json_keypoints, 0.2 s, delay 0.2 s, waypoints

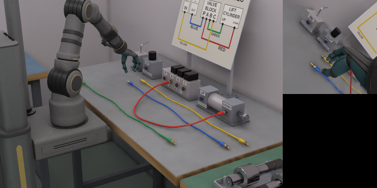R 463 243 934, 0 -1 -100, 100 -3 0, 27, tips 13 20 104, 20 59 105, 5 59 105. Base. Camera -477 -1464 1617, 47 80 -38, 86 -51 -1
{"arm": {"points": [462.7, 243.5, 1054.0, 439.1, 243.3, 934.0, 486.4, 241.9, 934.0], "thumb": [12.9, 19.5, 104.3], "index": [20.2, 59.4, 105.0], "middle": [5.4, 59.5, 105.2]}, "base": [0.0, 0.0, 0.000]}

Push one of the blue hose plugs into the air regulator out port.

{"arm": {"points": [462.9, 240.1, 1020.3, 439.2, 240.7, 900.3, 487.4, 239.0, 900.4], "thumb": [12.8, 19.1, 104.1], "index": [20.2, 59.5, 105.1], "middle": [5.4, 59.8, 105.3]}, "base": [0.0, 0.8, 0.000]}
